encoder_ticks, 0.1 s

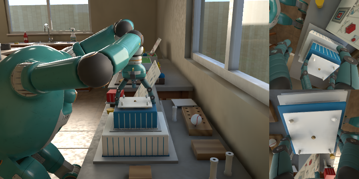R joints 118 67 -62 115 105 -100 -104, 450 -142 187, 0 0 -100, -100 -1 0, 125, tips 0 -73 146, 12 69 147, -12 69 147. L joints 144 46 -82 105 -56 85 111, 378 -26 224, -12 -5 -99, 92 36 -13, 126, tips 0 72 145, 12 -71 146, -12 -71 147. Torso joints 340. Base. Camera 474 -1049 474, -2 97 -26, 100 2 -2
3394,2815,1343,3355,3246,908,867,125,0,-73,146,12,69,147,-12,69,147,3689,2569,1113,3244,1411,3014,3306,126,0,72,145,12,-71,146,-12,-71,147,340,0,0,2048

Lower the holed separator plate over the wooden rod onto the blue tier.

3395,2815,1343,3354,3247,907,867,110,0,-71,147,12,67,148,-12,67,148,3689,2569,1113,3245,1411,3014,3306,126,0,72,145,12,-71,146,-12,-71,146,340,0,0,2048
